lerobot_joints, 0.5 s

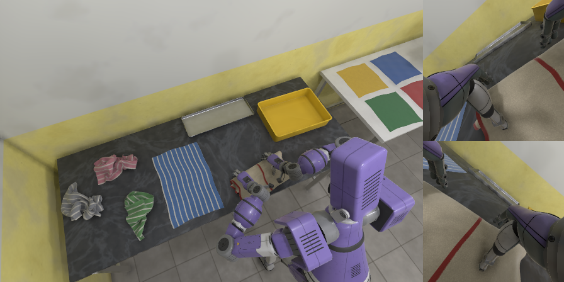R joints 95 27 -100 119 17 -83 93, 467 11 39, 17 2 -99, 97 15 17, 96, tips 15 -11 123, 21 102 125, 4 104 125, -13 105 122. L joints 42 52 -43 135 5 -83 68, 440 194 40, 17 3 -98, -97 -15 -18, 96, tips 15 10 123, 21 -102 125, 4 -104 126, -12 -104 122. Torso joints 429. Base. Camera 98 532 1308, 45 -19 -87, -38 -92 0
{"right_j1.pos": 95.0, "right_j2.pos": 27.0, "right_j3.pos": -99.8, "right_j4.pos": 119.0, "right_j5.pos": 16.8, "right_j6.pos": -82.7, "right_j7.pos": 92.5, "right_grip.pos": 100, "right_thumb_x.pos": 15.2, "right_thumb_y.pos": -10.8, "right_thumb_z.pos": 123.4, "right_index_x.pos": 21.2, "right_index_y.pos": 102.1, "right_index_z.pos": 125.4, "right_middle_x.pos": 4.0, "right_middle_y.pos": 104.1, "right_middle_z.pos": 125.3, "right_ring_x.pos": -12.7, "right_ring_y.pos": 104.8, "right_ring_z.pos": 121.9, "left_j1.pos": 42.1, "left_j2.pos": 52.1, "left_j3.pos": -43.4, "left_j4.pos": 134.8, "left_j5.pos": 5.2, "left_j6.pos": -82.8, "left_j7.pos": 67.9, "left_grip.pos": 100, "left_thumb_x.pos": 14.9, "left_thumb_y.pos": 10.5, "left_thumb_z.pos": 123.3, "left_index_x.pos": 21.2, "left_index_y.pos": -102.1, "left_index_z.pos": 125.4, "left_middle_x.pos": 4.1, "left_middle_y.pos": -103.8, "left_middle_z.pos": 125.8, "left_ring_x.pos": -12.4, "left_ring_y.pos": -104.5, "left_ring_z.pos": 121.7, "t1.pos": 428.6, "forward.pos": 0.0, "left.pos": 0.0, "turn_left.pos": 0.0}

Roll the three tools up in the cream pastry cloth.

{"right_j1.pos": 95.8, "right_j2.pos": 25.6, "right_j3.pos": -99.0, "right_j4.pos": 113.3, "right_j5.pos": 26.4, "right_j6.pos": -78.8, "right_j7.pos": 89.0, "right_grip.pos": 100, "right_thumb_x.pos": 15.3, "right_thumb_y.pos": -10.9, "right_thumb_z.pos": 123.9, "right_index_x.pos": 21.2, "right_index_y.pos": 103.4, "right_index_z.pos": 125.3, "right_middle_x.pos": 4.0, "right_middle_y.pos": 104.2, "right_middle_z.pos": 125.3, "right_ring_x.pos": -12.7, "right_ring_y.pos": 104.6, "right_ring_z.pos": 121.9, "left_j1.pos": 45.2, "left_j2.pos": 50.2, "left_j3.pos": -42.6, "left_j4.pos": 129.7, "left_j5.pos": 15.3, "left_j6.pos": -84.1, "left_j7.pos": 64.3, "left_grip.pos": 100, "left_thumb_x.pos": 15.1, "left_thumb_y.pos": 9.8, "left_thumb_z.pos": 123.4, "left_index_x.pos": 21.2, "left_index_y.pos": -103.7, "left_index_z.pos": 125.1, "left_middle_x.pos": 4.2, "left_middle_y.pos": -103.9, "left_middle_z.pos": 125.8, "left_ring_x.pos": -12.3, "left_ring_y.pos": -104.6, "left_ring_z.pos": 121.6, "t1.pos": 428.0, "forward.pos": 0.0, "left.pos": 0.1, "turn_left.pos": 0.0}
